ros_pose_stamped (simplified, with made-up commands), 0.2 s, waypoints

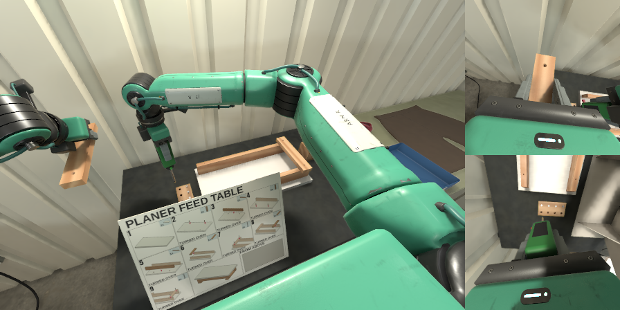R 613 31 249, -1 -1 -100, -97 -25 1, 42. L 645 226 340, 71 -1 -70, -1 -100 0, 43. Base. Head -20 45. Camera 134 -26 664, 66 -25 -70, -35 -94 0
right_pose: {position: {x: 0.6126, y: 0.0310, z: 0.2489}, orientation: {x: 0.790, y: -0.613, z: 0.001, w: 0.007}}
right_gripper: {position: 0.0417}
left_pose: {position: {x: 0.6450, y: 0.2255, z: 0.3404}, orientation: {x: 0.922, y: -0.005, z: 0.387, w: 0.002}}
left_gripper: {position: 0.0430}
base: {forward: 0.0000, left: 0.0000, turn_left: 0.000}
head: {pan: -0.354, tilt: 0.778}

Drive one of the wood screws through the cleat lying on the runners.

right_pose: {position: {x: 0.6123, y: 0.0306, z: 0.2501}, orientation: {x: 0.790, y: -0.613, z: 0.001, w: 0.007}}
right_gripper: {position: 0.0317}
left_pose: {position: {x: 0.6445, y: 0.2247, z: 0.3409}, orientation: {x: 0.923, y: -0.004, z: 0.386, w: 0.003}}
left_gripper: {position: 0.0333}
base: {forward: -0.0001, left: -0.0001, turn_left: 0.000}
